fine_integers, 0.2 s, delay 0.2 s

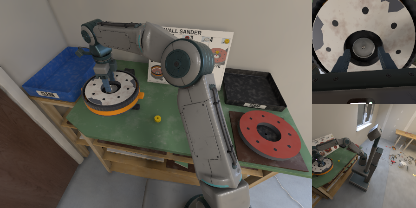R 482 434 149, 0 1 -100, 100 9 0, 60. Base. Head 8 48. Camera 1 161 592, 66 9 -75, 14 -99 0
48170,43439,14894,-21169,-23167,-74,5976,0,0,0,1397,8442

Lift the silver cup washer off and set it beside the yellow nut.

48120,43497,12488,-21158,-23165,-63,5976,22,2,-1,1401,8440
